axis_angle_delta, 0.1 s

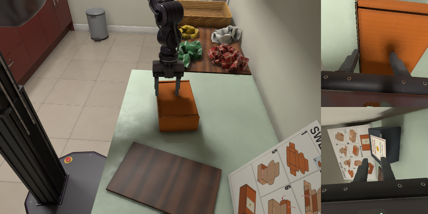R 279 -581 125, 91 -16 -37, -37 6 -93, 26. L 496 23 89, -3 -21 -98, 100 1 -3, 66. Base. Camera 420 -656 641, 6 73 -68, 100 -6 1

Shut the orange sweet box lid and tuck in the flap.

right position: 0.1 0.0 -0.1; rotation: 0.61 0.41 -0.68 0.1
left position: -0.1 0.0 -0.1; rotation: 0.17 0.99 0.03 0.4; gripper: 6.6
base: 0.0 0.0 0.0
